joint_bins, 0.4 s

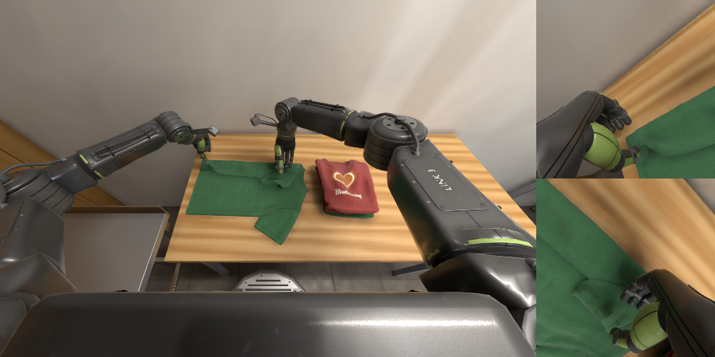R joints 82 8 -101 52 96 -81 43, 508 -44 63, -71 0 -71, 71 1 -71, 42, tips 15 18 125, 21 75 125, 4 76 125, -13 76 122, -27 77 109. L joints 66 47 -75 91 49 -63 49, 576 243 82, -7 0 -100, -100 -1 7, 34, tips 15 -22 124, 21 -71 125, 4 -71 125, -12 -72 122, -27 -73 109. Torso joints 462. Base. Head 0 55. Camera 97 2 600, 57 0 -82, 0 -100 0

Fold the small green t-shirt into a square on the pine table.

138 151 125 184 112 143 165 112 128 128 128 128 128 128 128 128 128 128 128 128 128 128 128 128 128 128 128 128 128 128 91 128 128 128 128 128 128 128 128 128 128 128 128 128 128 128 128 128 128 128 128 128
